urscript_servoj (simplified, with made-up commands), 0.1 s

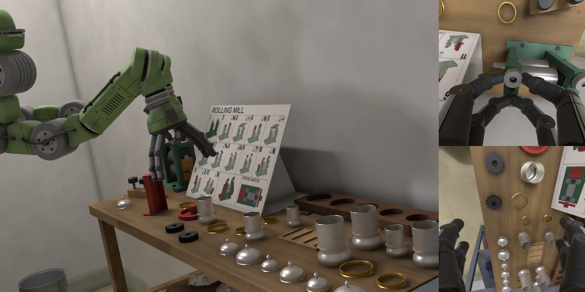R joints 45 -25 92 57 121 147 75, 380 -500 183, 14 -15 -98, 99 1 14, 126, tips 18 -74 147, 18 74 147, -18 74 147, -18 -74 147. L joints -25 30 44 44 57 -148 -3, 601 -30 173, 10 1 -99, -6 100 0, 16, tips 18 17 145, 18 -15 146, -18 -5 146, -18 4 146. Torso joints 707. Base. Camera -193 -1706 430, 48 86 -16, 84 -51 -17
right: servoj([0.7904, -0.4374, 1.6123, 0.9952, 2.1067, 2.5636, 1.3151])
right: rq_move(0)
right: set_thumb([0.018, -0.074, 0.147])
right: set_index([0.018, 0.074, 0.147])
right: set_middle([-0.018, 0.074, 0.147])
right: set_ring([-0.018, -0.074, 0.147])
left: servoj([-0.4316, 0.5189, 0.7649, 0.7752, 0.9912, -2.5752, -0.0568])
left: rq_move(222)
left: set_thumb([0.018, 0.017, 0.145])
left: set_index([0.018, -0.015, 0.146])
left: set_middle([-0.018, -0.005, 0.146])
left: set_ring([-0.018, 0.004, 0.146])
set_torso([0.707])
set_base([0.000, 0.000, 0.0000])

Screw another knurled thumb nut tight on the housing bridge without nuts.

right: servoj([0.7900, -0.4398, 1.6133, 0.9970, 2.1063, 2.5639, 1.3150])
left: servoj([-0.4219, 0.5368, 0.7007, 0.8472, 1.0745, -2.6110, -0.5116])
left: rq_move(251)
left: set_thumb([0.018, -0.014, 0.126])
left: set_index([0.018, 0.030, 0.114])
left: set_middle([-0.018, 0.039, 0.107])
left: set_ring([-0.018, -0.041, 0.106])
set_base([0.000, 0.000, 0.0006])
